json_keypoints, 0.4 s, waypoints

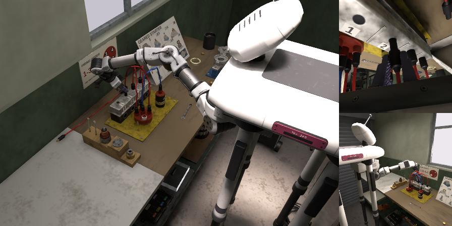R 819 -163 148, -28 -50 -82, 86 -50 1, 20. Base. Camera 30 824 1145, 34 -65 -68, -87 -49 4
{"arm": {"points": [852.3, -103.1, 246.9, 801.4, -152.5, 148.1, 835.8, -172.6, 148.5]}, "base": [0.0, 0.0, 0.000]}

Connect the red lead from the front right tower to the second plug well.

{"arm": {"points": [851.7, -103.8, 228.4, 809.1, -158.1, 129.7, 826.7, -168.3, 129.8]}, "base": [-0.6, -0.1, -0.001]}
